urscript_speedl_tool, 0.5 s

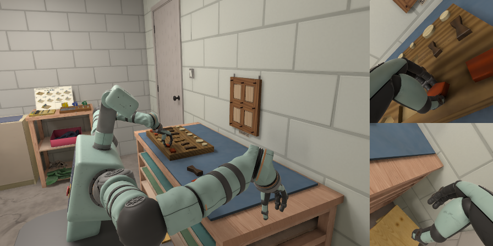R 231 419 567, 1 100 -4, 78 1 62, 50, tips 13 8 104, 17 70 106, 4 71 105. L -122 508 1352, 2 100 1, -79 2 -62, 16, tips 13 -26 104, 18 -54 105, 4 -55 105. Base. Camera 568, -1 27 96, 100 3 0

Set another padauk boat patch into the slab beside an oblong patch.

speedl(in_tool([0.000, 0.001, 0.000, 0.00, 0.00, 0.00]), a=5) # right
rq_move(96) # right
set_thumb([0.000, 0.000, 0.000]) # right
set_index([0.000, 0.000, 0.000]) # right
set_middle([0.000, 0.000, 0.000]) # right
speedl(in_tool([-0.001, 0.001, -0.028, 0.00, 0.00, 0.00]), a=5) # left
rq_move(190) # left
set_thumb([-0.002, 0.035, 0.011]) # left
set_index([0.001, -0.023, 0.007]) # left
set_middle([0.000, -0.013, 0.004]) # left
set_base([0.000, 0.000, 0.000])
